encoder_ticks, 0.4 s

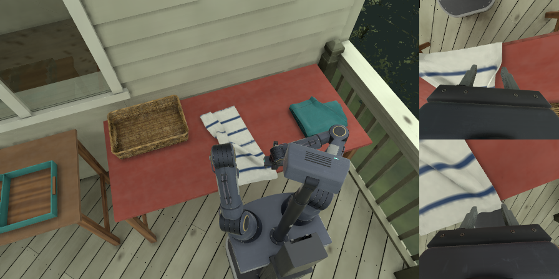R joints 40 72 69 130 -100 84 -75, 361 -132 887, 17 -4 -98, -29 -96 -1, 55. L joints -32 39 -24 130 -33 8 27, 367 130 887, 17 -5 -98, 29 96 1, 55. Torso joints 569. Base. Camera -277 321 2403, 52 -9 -85, -27 -96 -7
2503,2865,2832,3531,911,3009,1195,55,1688,2495,1780,3531,1677,2142,2360,55,569,0,0,2048

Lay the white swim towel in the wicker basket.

2490,2861,2868,3441,995,3034,1276,55,1859,2449,1949,3448,1652,2294,2153,55,569,0,0,2048
